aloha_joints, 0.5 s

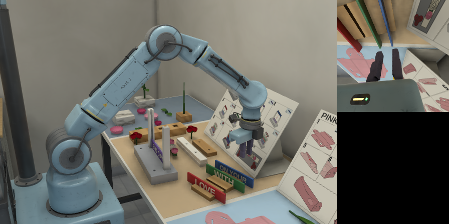R joints 1 41 -15 89 -4 60 40, 616 -102 126, 0 0 -100, 97 25 0, 22. Torso joints 455. Base. Camera -44 -934 663, 38 85 -36, 91 -41 -1
[0.019, 0.712, -0.255, 1.558, -0.073, 1.051, 0.691, 0.31, 0.455, 0.000, 0.000, 0.000]

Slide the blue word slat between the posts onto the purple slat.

[0.010, 0.799, -0.230, 1.645, 0.023, 0.848, 0.740, 0.21, 0.456, 0.000, 0.000, 0.000]
